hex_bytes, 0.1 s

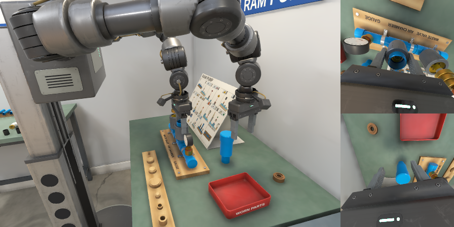R 234 328 584, 0 100 0, -87 0 -49, 71. L 25 363 718, 0 100 0, -25 0 97, 57. Base. Camera 491, -2 38 92, 100 6 0

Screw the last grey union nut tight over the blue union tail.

80080080080080080059C800800800805806568581800800800
